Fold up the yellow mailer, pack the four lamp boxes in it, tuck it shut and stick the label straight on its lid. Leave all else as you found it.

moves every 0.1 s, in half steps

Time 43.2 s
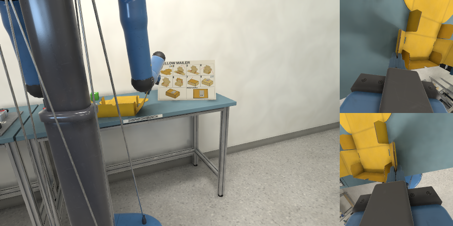C520 R462578568462591519593536511006e469541481 L363578564535591522593464500002e358541474

R500500500499496502534 L501500498501510498538
hold
hold
hold
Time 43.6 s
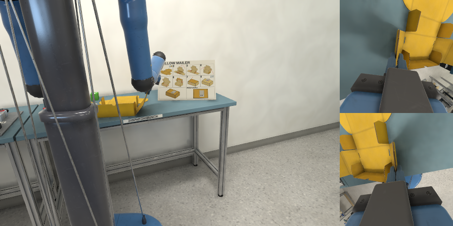C520 R462578568462591518592537511010e469541481 L363578564536591522593463498017e358541475

hold
hold
hold
hold
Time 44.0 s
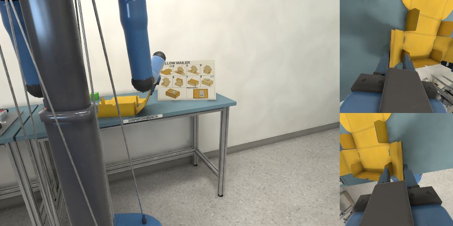C520 R462578568461591518592537512040e470541481 L363578564537590521593463496040e358541475

R501496498 L498496499
R509478495 L491476495
R515458491501500496500 L485456493499500502500
R501460496506498487500 L497458508500498503500
